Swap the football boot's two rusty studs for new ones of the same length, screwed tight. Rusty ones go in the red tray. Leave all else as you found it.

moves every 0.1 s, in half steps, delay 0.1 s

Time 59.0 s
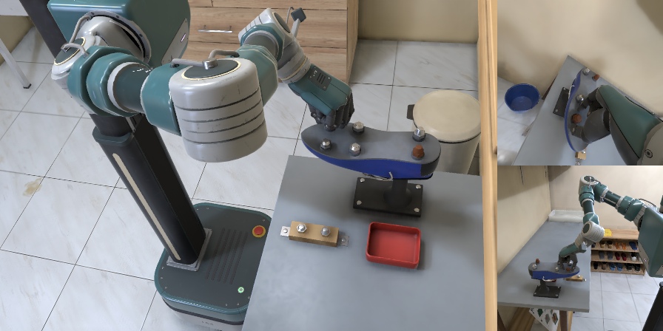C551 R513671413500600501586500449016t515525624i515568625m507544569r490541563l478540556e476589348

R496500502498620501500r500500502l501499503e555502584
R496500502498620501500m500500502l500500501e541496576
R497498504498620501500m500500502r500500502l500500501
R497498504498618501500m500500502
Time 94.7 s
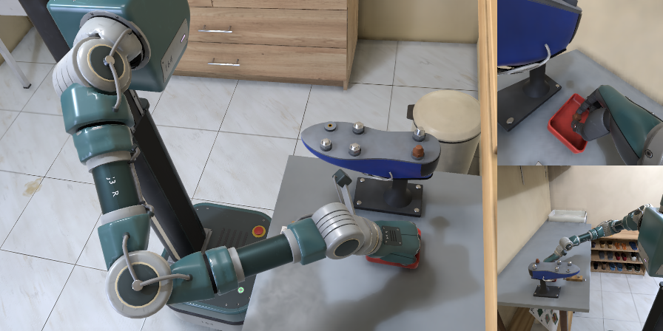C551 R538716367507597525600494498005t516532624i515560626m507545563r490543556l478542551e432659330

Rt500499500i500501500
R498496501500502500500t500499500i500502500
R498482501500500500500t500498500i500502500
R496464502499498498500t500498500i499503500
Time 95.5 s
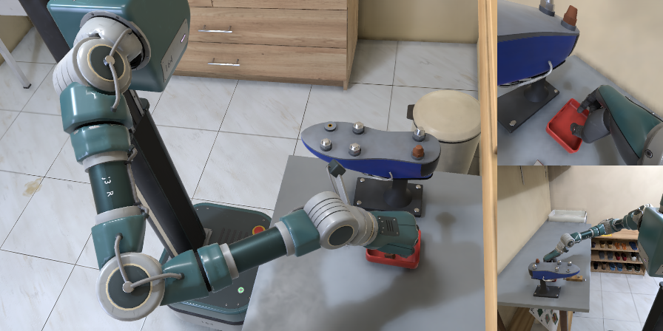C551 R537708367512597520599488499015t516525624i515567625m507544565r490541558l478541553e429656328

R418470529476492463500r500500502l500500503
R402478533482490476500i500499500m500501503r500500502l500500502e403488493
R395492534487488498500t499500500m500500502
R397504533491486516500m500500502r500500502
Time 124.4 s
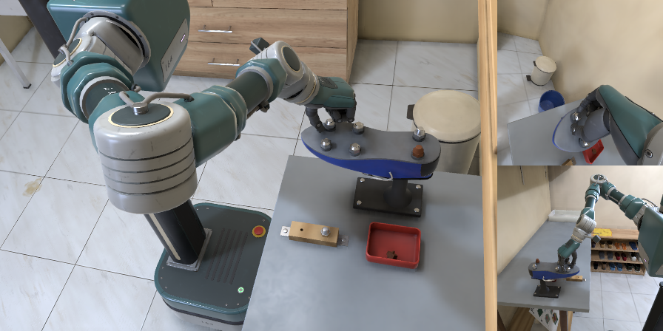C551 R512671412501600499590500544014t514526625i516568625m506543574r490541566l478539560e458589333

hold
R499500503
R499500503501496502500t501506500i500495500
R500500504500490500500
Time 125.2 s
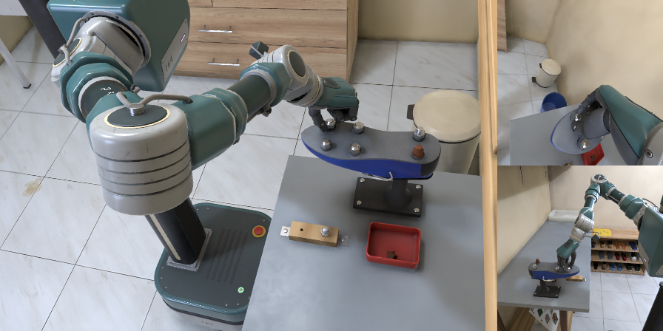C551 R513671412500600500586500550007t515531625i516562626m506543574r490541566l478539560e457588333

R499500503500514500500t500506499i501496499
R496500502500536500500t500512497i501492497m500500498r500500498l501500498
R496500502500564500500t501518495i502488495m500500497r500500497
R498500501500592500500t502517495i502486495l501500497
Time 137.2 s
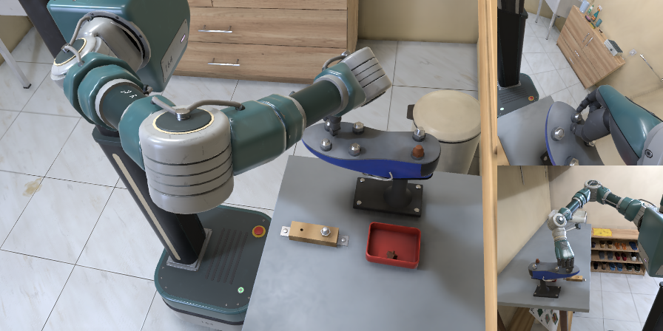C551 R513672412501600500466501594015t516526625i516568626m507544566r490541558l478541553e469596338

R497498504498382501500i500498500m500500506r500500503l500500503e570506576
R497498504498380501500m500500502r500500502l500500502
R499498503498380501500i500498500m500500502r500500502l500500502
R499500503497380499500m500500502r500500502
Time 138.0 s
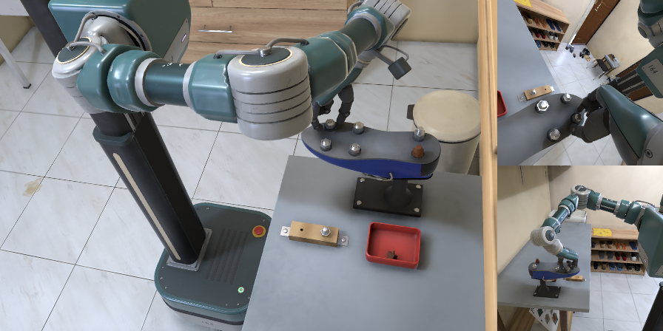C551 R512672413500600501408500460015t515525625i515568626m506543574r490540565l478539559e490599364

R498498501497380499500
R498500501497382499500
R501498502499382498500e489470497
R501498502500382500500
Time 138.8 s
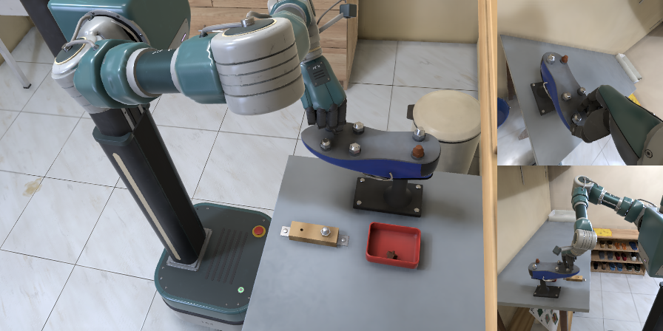C551 R513672412500600500546500411015t515525625i515568626m506543574r490540566l478539559e486589362

R499498503500382500500
R499498503500382500500
R499500503500382500500e408504406
R499500503500386500500
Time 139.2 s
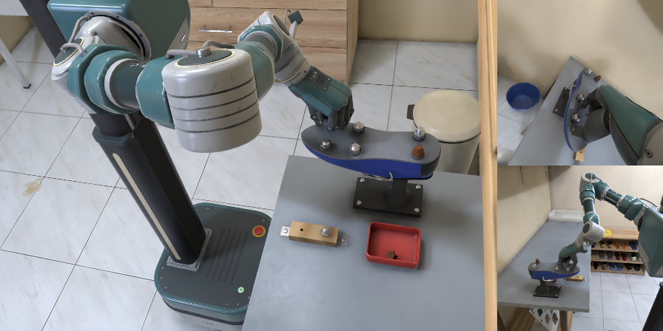C551 R513672412499600499596500473015t515525625i515568626m506543574r490540566l478539559e473586346

R500500504502404499500e427516437
R502498504502428499500
R501500502503460501500
hold
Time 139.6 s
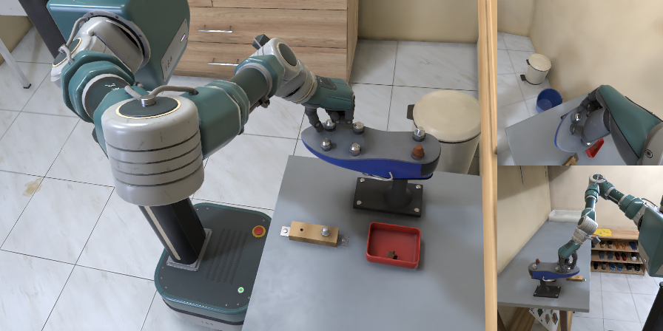C551 R512672412500600499592500539015t515525625i515568626m506543574r490540566l478539559e459588334

hold
R499498503
R499498503500500500500
hold
hold
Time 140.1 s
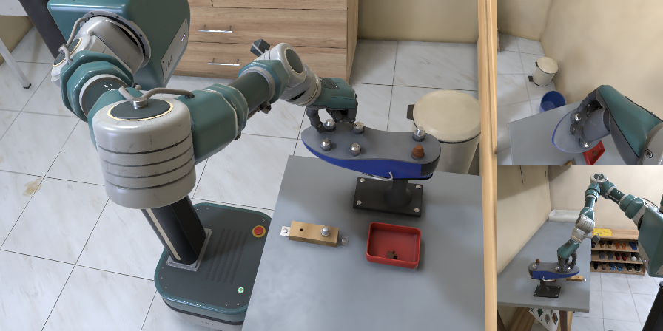C551 R513672412500600500589500545015t515525625i515568626m506543574r490540566l478539559e458587334

R499500503500506500500t500506500i500495500
R499500503500512500500
R499500503500512500500t499506500i500494500
Rt499506500i500494500
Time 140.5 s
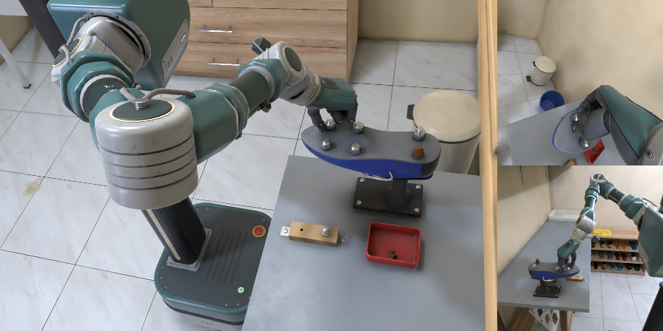C551 R513672412500600500591500541009t515530625i515564626m506543574r490540566l478539559e459588334

Rt500501500i501494500
R499500503499506498500t500500499
R498500501499524498500t501508498i501494498m500500499
R496500502500548500500t501514496i501490496m500500497r500500497l501500498
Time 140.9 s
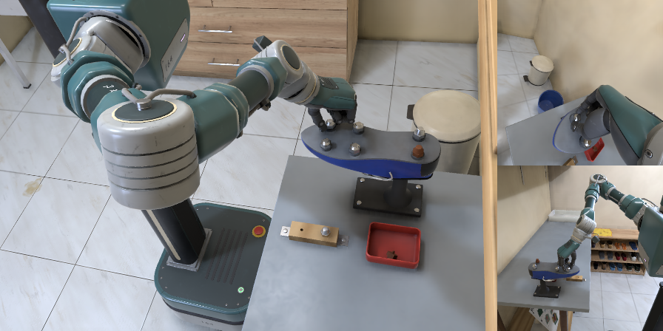C551 R513672412500600500593500537007t515530625i516560626m506543574r490540566l478539559e459588334

R496500502500578500500t502518494i502486494
R499500503500602500500m500500497l501500497
R499500503499614498500t502515496i503485495m500500497r500500497e589500581
R499498503499616498500m500500497l501500498
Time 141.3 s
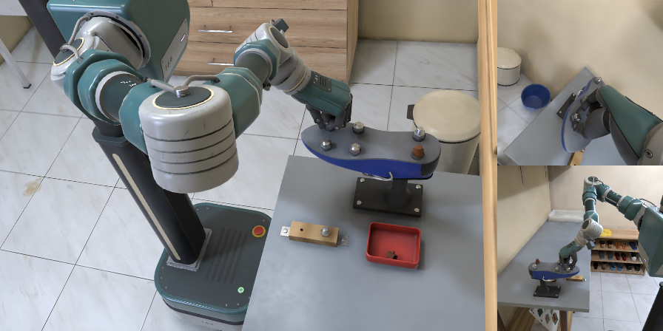C551 R513672412500600500598500481004t514532624i516560625m507544571r490540563l479540557e469590340

R499498503500616500500t503516495m500500497r500500497l500500498
R499500503500616500500e564514581
R499500503498616501500t505516495i501486495m500500497r500500497l500500498e550492580
R499498503498616501500e535466586
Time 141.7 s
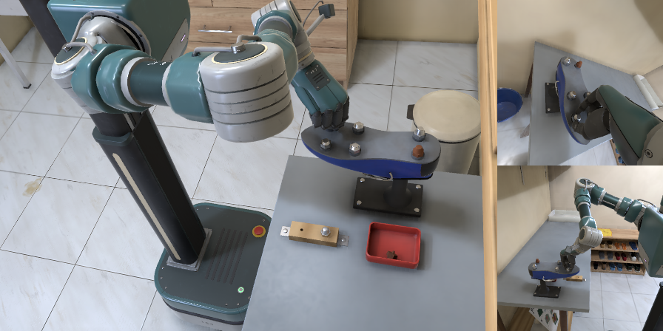C551 R512672412501600500555500417004t513532624i517559625m507544568r490540560l479540555e484592356

R499498503500616500500m500500497r500501497l500501498e524476566
R499498503500616500500
R499500503500618500500t505517495m500500497l500501498
R499500503501618502500
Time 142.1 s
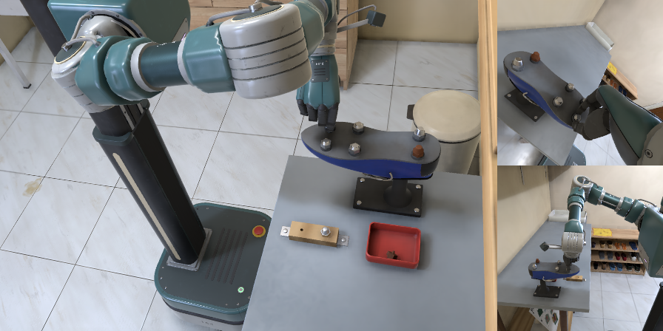C551 R512672412501600499480500402005t514532625i516559625m507544565r490541557l479540552e490589369

R499500503502616499500m500501498r499501499l500501499e502520492
R501500502502612499500
R501498502502596499500
R501498502503574501500
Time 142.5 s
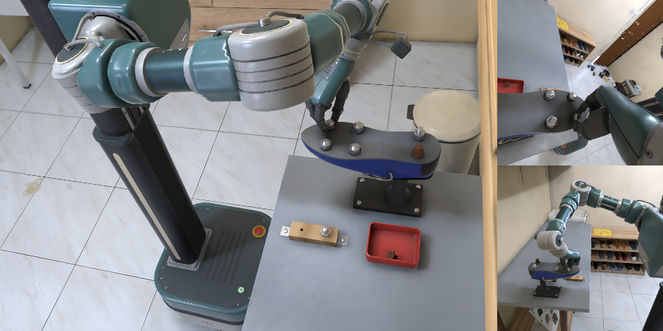C551 R512672413500600499417500444005t514532624i516560625m507545563r490542556l478541551e491594368

R501500502502542499500
R500500500502518499500
Rt506516495r500501500
hold
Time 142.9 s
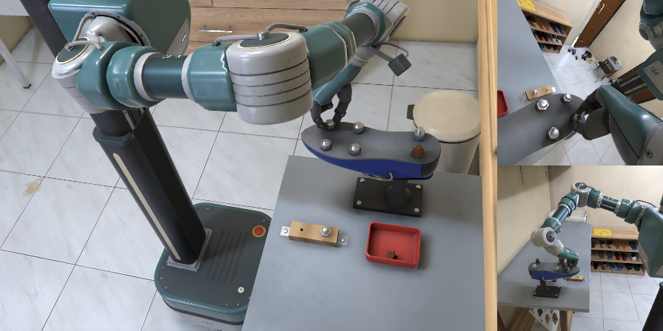C551 R512672413500600499406500467005t513532625i516560625m507545562r490542556l478542551e490596365

hold
R500500500500512500500t507525491i504479491m500500501
R500500500500526500500t508534485i506470485
R502500499502542499500t508535484i506469484
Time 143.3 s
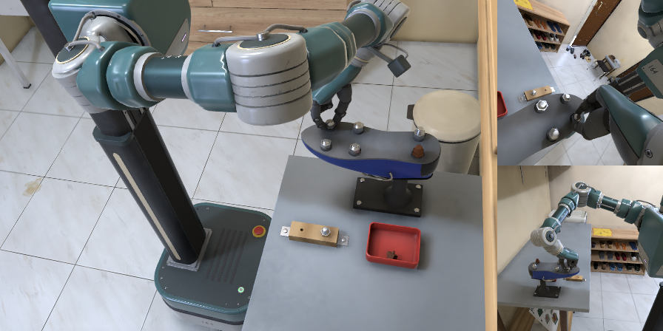C551 R512672413500600499404499471005t514532625i517559625m507545563r490543556l478542551e490596365

R502498499502552499500
R500498500502558499500m500500499
R500498500501560497500
R500498500501562497500e479498466
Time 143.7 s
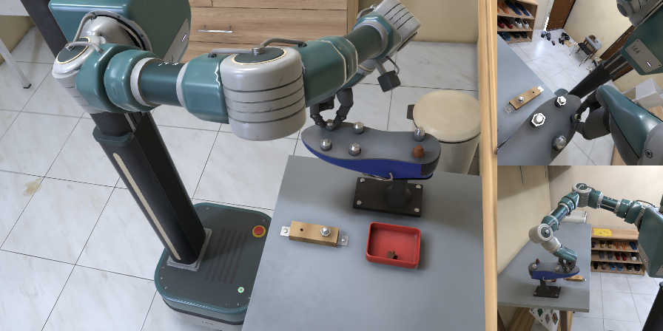C551 R512672413499600499400499506004t515533624i516559625m507545563r490543556l478542551e488597360

R500498500502562499500
R500500500502562499500
R500500500502560499500
R500498500501560497500
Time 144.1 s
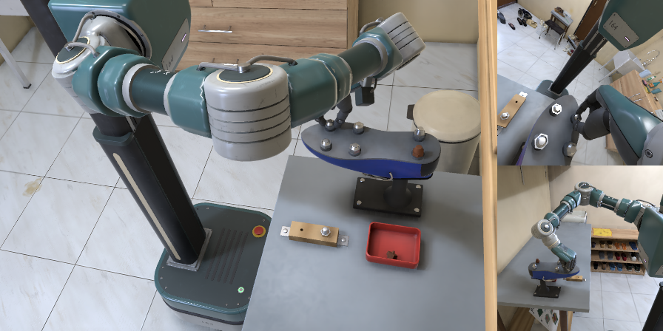C551 R512672413499600499411500545004t512533624i516559625m507545562r490543556l478542551e483597353

R501498502501560497500t512534484
R501498502501562497500
R501498502502562499500e462488464
R501498502501562497500t515534484
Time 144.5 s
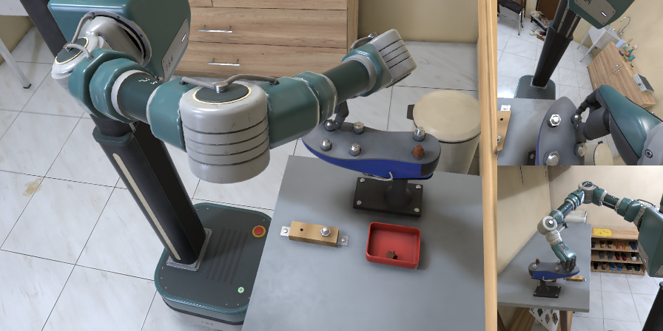C551 R512672413499600499436500577003t509533624i516559625m507545562r490543556l478542551e477596346

R503498501501558497500
R503498501501540497500
Rt519534484
hold
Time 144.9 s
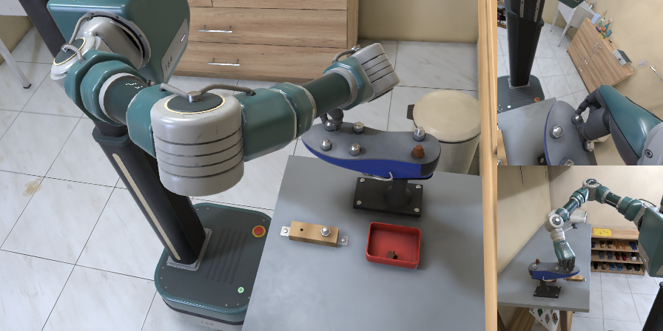C551 R512672413499600499463500593003t506534623i517559625m507545562r490543556l478542551e470593340

Rt521535484
Rt522535483i505470485
Rt513518494i502484494
Rt499500500i500499500
Rt500499500i500501500
R503498501501504497500t500498500i499501500
R504490503t501498500i499502500
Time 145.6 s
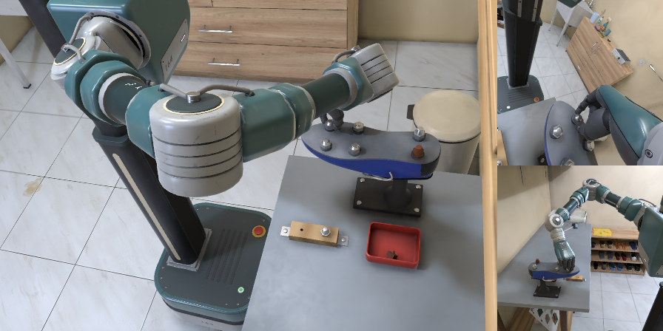C551 R512672412499600500464500593005t505532624i518561626m507545562r490543556l478542551e470593340

R504474503501500497500t501497500
R508460498501504490500t504492500i499507499m500499504r500499502l500499501
R513456491503516476500t506494500i498507499m500499506r500498506l501498505
R524460480507530458500t507496501i499505500r500499505l500499504
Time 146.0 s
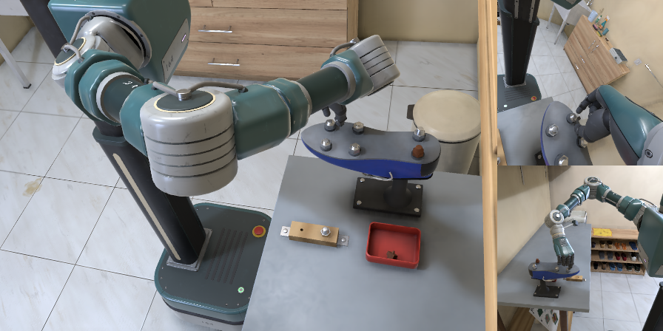C551 R514667412504600500467501594012t508527624i517565625m507544564r490542557l478541552e468591339

R535468472510542447500i499501500m499500506r500499503l500499503
R552474465517554448500m499500506r500500502l500500502
R567478459523564454500t502501500r500500502
R582484454524574473500r500500502l501500502e466470496
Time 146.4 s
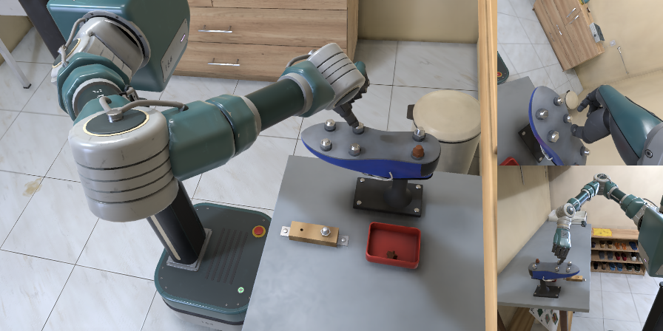C551 R523660405537593502498499600016t514525625i515569625m506543572r490541562l478540556e453587331

R591490451526578502500m500500502r500500502e505456522
R591496453525574525500r500500502l500500502
R582504458520564541500r500500502l500500502
R564510468514550547500
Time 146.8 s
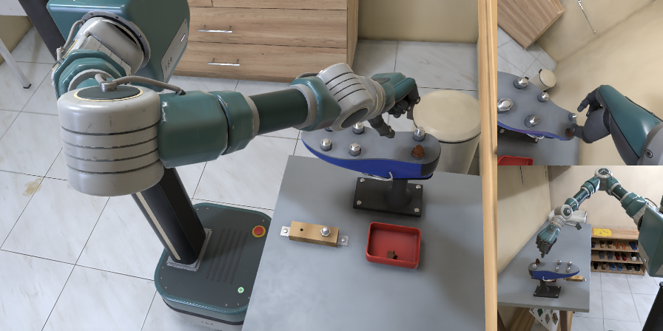C551 R540659395533594498547485587015t515526624i515569625m506543574r490541565l478540558e452580334

R547516477509538545500r500499501
R531520486504528537500
R520520491502518524500
R512516496501510515500
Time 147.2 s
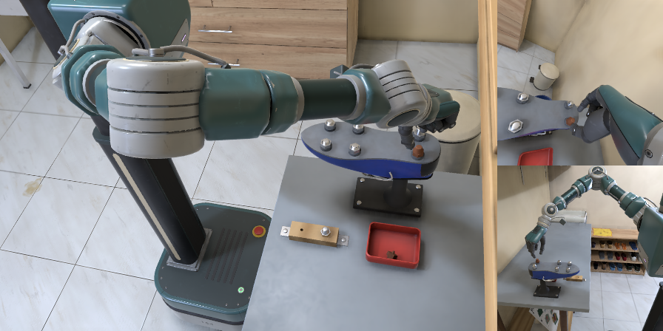C551 R549662390504600500570497571015t515526624i515569625m506543574r490540566l478540559e462579341

hold
hold
hold
hold
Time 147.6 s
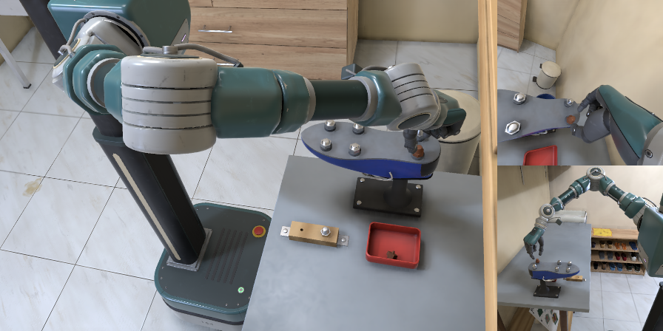C551 R549664389500600500572500569015t515526624i515569625m506543574r490540566l478540559e465580343

R501514502
R502530504497498499500
R502538504
R500532504
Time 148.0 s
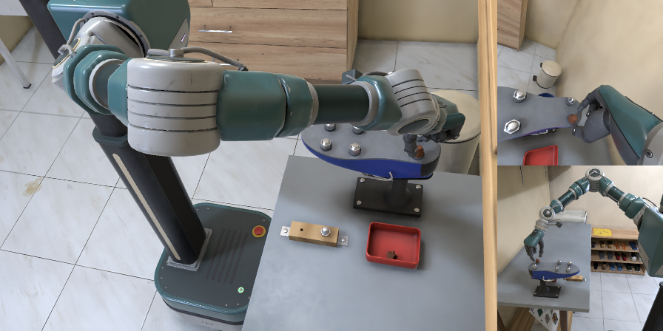C551 R550668390500600499571500570015t515526624i515569625m506543574r490540566l478540559e467581343

R498520501
R496506502
hold
hold
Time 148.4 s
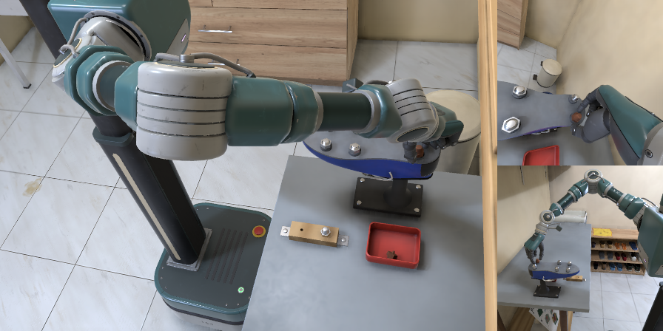C551 R550671389500600499571500570015t515526624i515569625m506543574r490540566l478540559e468583343

hold
R499500503t500505500i500496500
R499500503500498500500
Ri500496500
Rt500504500i500496500
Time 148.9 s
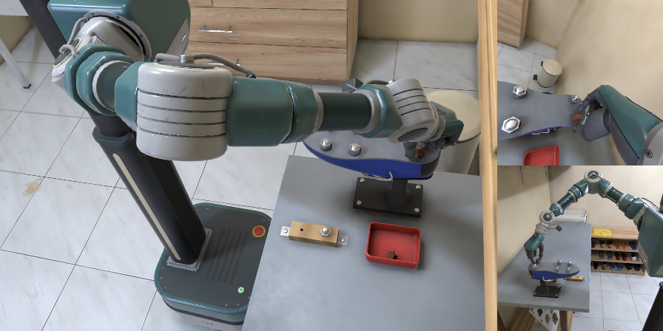C551 R550671390500600499571500571009t515530624i516566625m506543574r490540566l478540559e468583343

Rt500504500i500496500
R497500504500496500500t500504500i500495500
R497500504500488500500t500499500i500495500
R497500504500480500500t501506498i501494498
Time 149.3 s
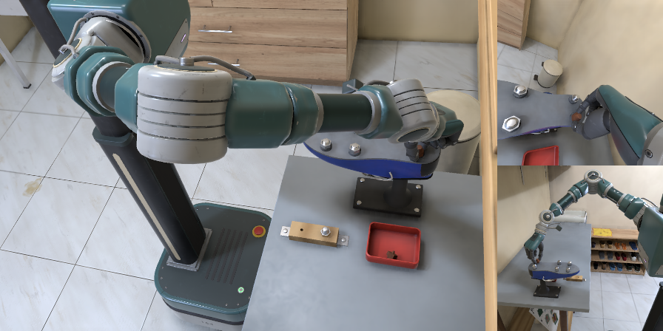C551 R550671390500600499569500572006t515532625i515562626m506543574r490540566l478540559e468584343

R499500503500474500500t502518494i503484494m500500497r500501498l501500498
R498500501500472500500t503529488i505474488r500500497
R497498504500470500500t503531487i505472487m500500497l501500497
R497498504500470500500m500500497r500500497
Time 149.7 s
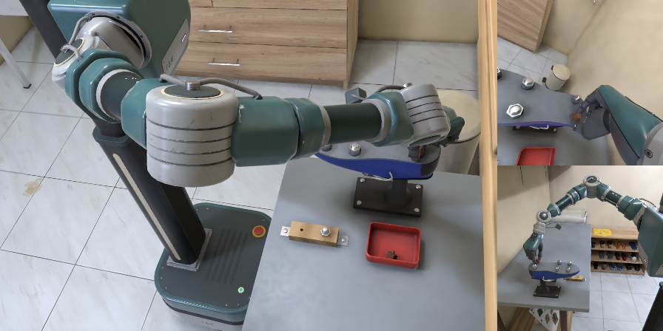C551 R550671389500600499556500583003t517534624i515561625m506543572r490540564l479540558e469589341

R497498504500468500500t501530487m500500497r500500497l501500498
R496498505500470500500i506472486m500500497l500500498
R496498505500470500500t498529487m500500497r500500497l500500498
R496498505500468500500
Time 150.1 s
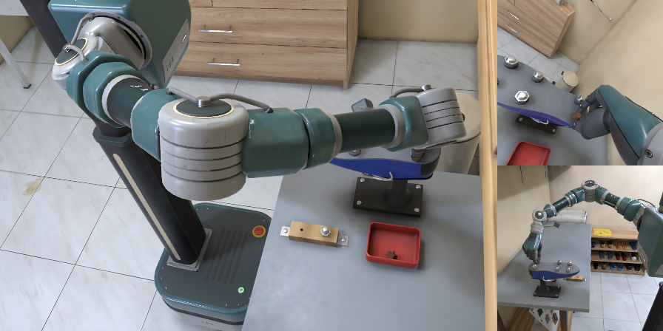C551 R550671389501600500538500593003t520534624i515561625m506544569r490540561l479540555e471595340

R496498505498460501500i506471486m500500497r500501497l500501498
R496498505498452501500
R496498505499442503500t496528487m500500497r500501498l500501498
R496498505499434503500
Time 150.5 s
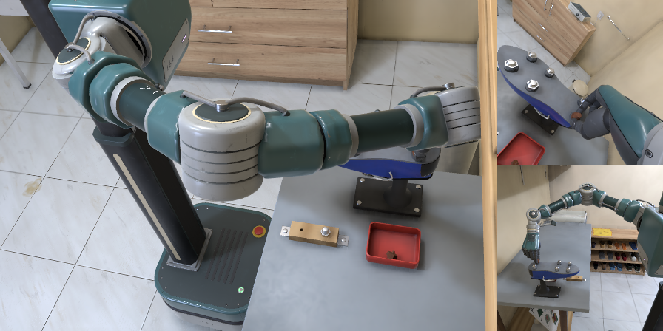C551 R550671390501600499510501599003t519534624i515561625m506544566r490541558l478541553e475599343

R496498505498428501500
R497498504500428500500m500501498r500501499l500501499
R499498503500430500500
R499498503498434501500
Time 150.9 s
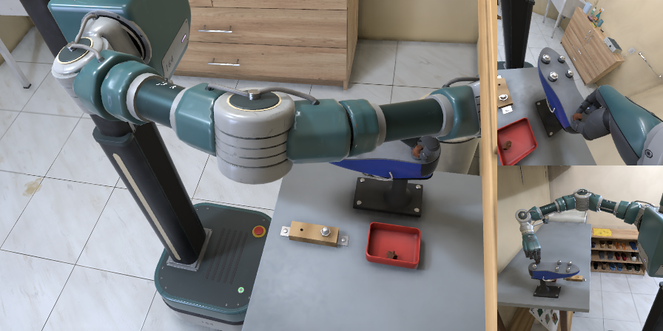C551 R550671390500600500463500593003t512534624i516561625m506544563r490541557l478541552e484605351

R499498503498456501500t506528488r499501499
hold
hold
hold
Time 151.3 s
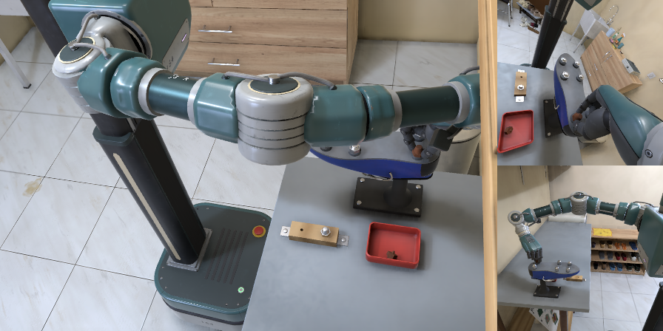C551 R550671390500600500440500580003t512534624i516560625m506545563r490542556l478542551e489607359

R499498503497478499500t505525490i505475489r500501500
R499498503497450499500t505521492i504478491
R499498503498416501500t504519493i503480492
R496498502500396500500t503517494i503482493
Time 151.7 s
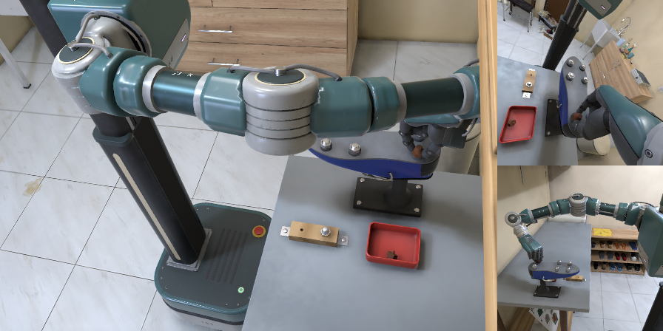C551 R550671390500600499425501566004t513534624i515561625m506545563r490543556l478542551e492608364

R496498502498384501500t503516495i503483494
R496498502498380501500t503515495i503484494
R496498502498378501500e507470539
R497498499498378501500i502485495
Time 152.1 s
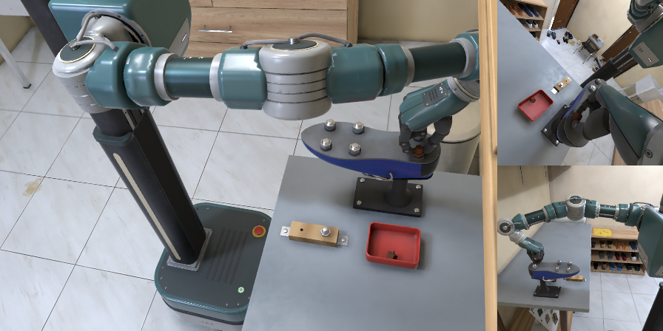C551 R550671390500600500400500492004t514533624i516561625m506545563r490543556l478542551e497608377

R497498499498380501500t502514496
R497498499498380501500i502486495
R497498499498380501500
R497498499500380500500
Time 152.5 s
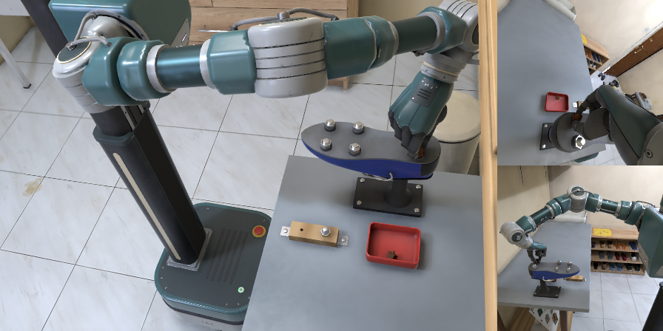C551 R549671390500600500439500421005t514533624i515561625m506545563r490543556l478542551e496599377

R499500498500382500500e467464443
R499498498500382500500i502487496
R500498500498382501500t503515495i502488496
R500498500498380501500
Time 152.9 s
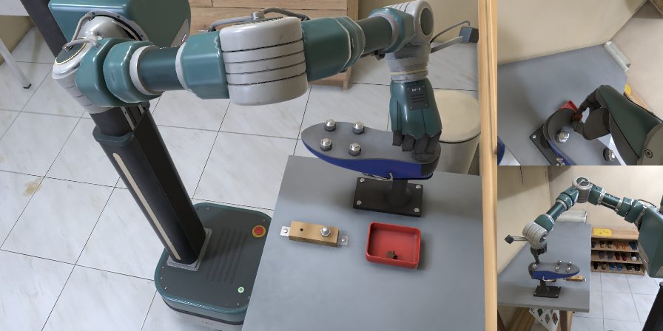C551 R549671390500600500517500401005t514532624i516560625m506545563r490543556l478542551e489590366

R500500500500380500500
R500500500500380500500
R500500500500382500500
R501500502500384500500
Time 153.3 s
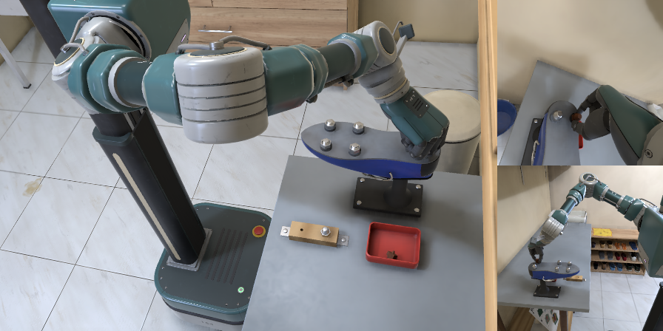C551 R549671390500600499584500446005t515532624i516560625m506545563r490543556l478542551e478587351

R501498502502404499500e447528435
R501498502502428499500
R503498501502460499500
hold
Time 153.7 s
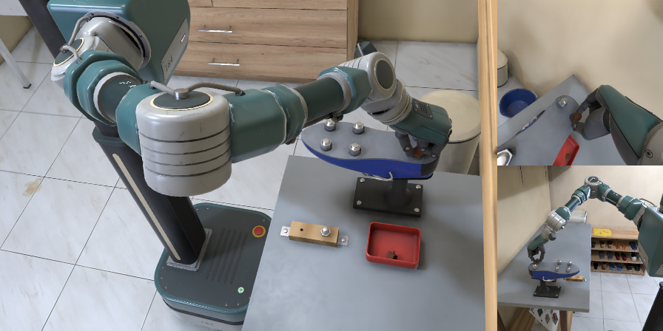C551 R550671390500600499600500505005t516533624i516561625m506545563r490543556l478542551e467590339

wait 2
Rt500507498i501493498
R501500502t500501500i500500501
R501500502500504500500t500499500i500501500
R498500501500508500500t500499500i500502500
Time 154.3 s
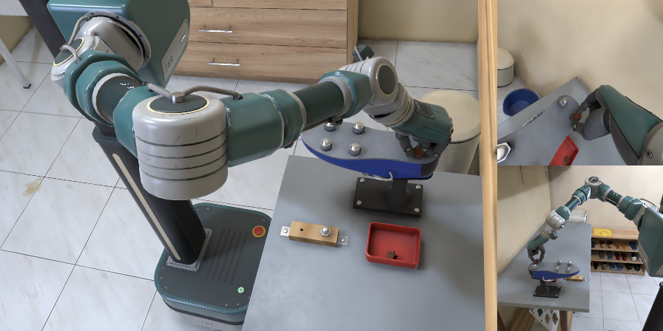C551 R550671390501600499600499507006t516532624i515561625m506545563r490543556l478542551e466591338

R499500503500526500500t500499499i500502499
R499500503500548500500t500498500i500503500
R497498504500580500500t500495500i500504500m500499504r500498503l501498502
R497498504500602500500i500504500r500497504l500499502
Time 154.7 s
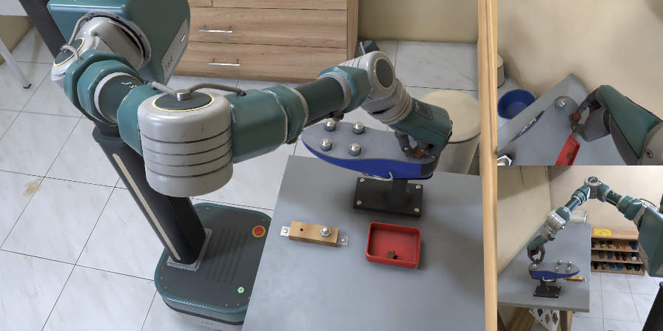C551 R550671389500600499600500490010t516529624i516563625m506545563r490543556l478542551e468591340

R498498505499616498500t499497500m500499508r500498506l501498505
R499500503499618498500i499502500l500500504
R496500502500620500500l500499503e565510583
R496498502500620500500m500501503r500500502l500500502
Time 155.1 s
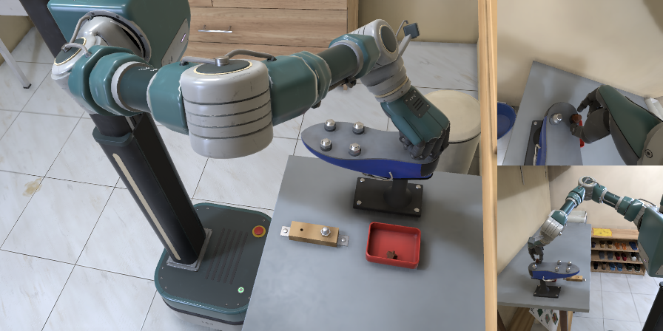C551 R550671390501600500567499426015t515525624i516568625m506543570r490540562l479540556e480591352

R496498505500620500500m500500502r500500502
R496500505500618500500m500500502r500500502l501500502
R497500504501618502500m500500502r500500502
R497500504501618502500r500500502
